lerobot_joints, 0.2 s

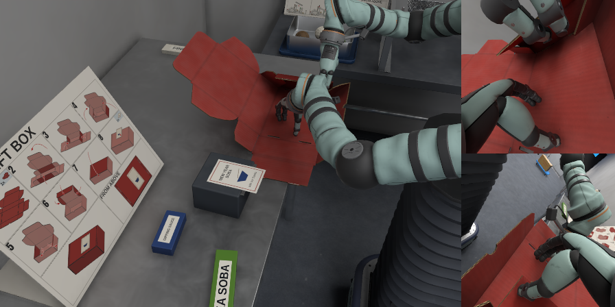R joints 35 48 -20 111 112 -102 -10, 434 -184 905, 5 -5 -100, 6 100 -4, 51, tips 12 7 105, 18 71 106, 4 70 105. L joints 66 13 -65 74 61 -62 40, 511 -113 814, 0 -1 -100, -65 76 -1, 59, tips 12 -3 104, 17 -72 105, 3 -76 105. Torso joints 244. Base. Camera 384 840 1556, 22 -71 -67, -96 -29 -1
{"right_j1.pos": 35.5, "right_j2.pos": 47.8, "right_j3.pos": -20.3, "right_j4.pos": 110.6, "right_j5.pos": 112.5, "right_j6.pos": -102.0, "right_j7.pos": -10.3, "right_grip.pos": 63, "right_thumb_x.pos": 11.8, "right_thumb_y.pos": 7.1, "right_thumb_z.pos": 104.7, "right_index_x.pos": 17.7, "right_index_y.pos": 70.9, "right_index_z.pos": 105.6, "right_middle_x.pos": 3.7, "right_middle_y.pos": 70.5, "right_middle_z.pos": 105.4, "left_j1.pos": 66.0, "left_j2.pos": 13.4, "left_j3.pos": -64.6, "left_j4.pos": 73.5, "left_j5.pos": 60.7, "left_j6.pos": -61.7, "left_j7.pos": 40.2, "left_grip.pos": 73, "left_thumb_x.pos": 12.2, "left_thumb_y.pos": -2.7, "left_thumb_z.pos": 103.9, "left_index_x.pos": 17.4, "left_index_y.pos": -72.1, "left_index_z.pos": 105.1, "left_middle_x.pos": 3.2, "left_middle_y.pos": -75.8, "left_middle_z.pos": 104.5, "t1.pos": 243.9, "forward.pos": 0.0, "left.pos": 0.0, "turn_left.pos": 0.0}

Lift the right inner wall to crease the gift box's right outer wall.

{"right_j1.pos": 32.8, "right_j2.pos": 52.6, "right_j3.pos": -14.9, "right_j4.pos": 110.7, "right_j5.pos": 116.9, "right_j6.pos": -100.4, "right_j7.pos": -11.9, "right_grip.pos": 57, "right_thumb_x.pos": 13.6, "right_thumb_y.pos": 11.5, "right_thumb_z.pos": 104.6, "right_index_x.pos": 17.7, "right_index_y.pos": 71.1, "right_index_z.pos": 105.6, "right_middle_x.pos": 3.7, "right_middle_y.pos": 70.6, "right_middle_z.pos": 105.5, "left_j1.pos": 65.7, "left_j2.pos": 12.8, "left_j3.pos": -65.1, "left_j4.pos": 72.0, "left_j5.pos": 60.3, "left_j6.pos": -61.0, "left_j7.pos": 39.6, "left_grip.pos": 75, "left_thumb_x.pos": 13.2, "left_thumb_y.pos": -2.9, "left_thumb_z.pos": 104.1, "left_index_x.pos": 17.4, "left_index_y.pos": -75.7, "left_index_z.pos": 105.3, "left_middle_x.pos": 3.3, "left_middle_y.pos": -76.5, "left_middle_z.pos": 104.8, "t1.pos": 243.3, "forward.pos": 0.1, "left.pos": 0.1, "turn_left.pos": 0.0}
